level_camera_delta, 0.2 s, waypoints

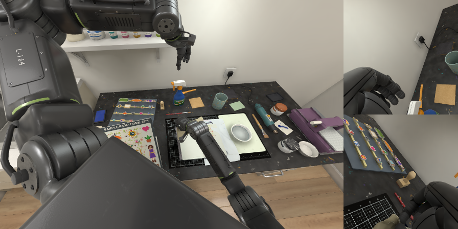R 44 606 336, -8 99 14, -50 -16 85, 0, tips 14 35 90, 16 46 91, 6 38 52, -8 36 47, -18 35 43. L 45 262 443, 0 100 0, -52 0 -85, 49, tips 13 -9 105, 18 -71 106, 3 -70 105, -10 -71 102, -23 -73 92. Base. Head 31 54. Camera 694, 0 81 58, 100 0 0

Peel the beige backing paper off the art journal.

R503472498504504503500t501504497i501494497m500500500r500499501l500500500 L500500500500500500501t500501500i500500500m500500500r500500500l500500500 B500500500 E500500
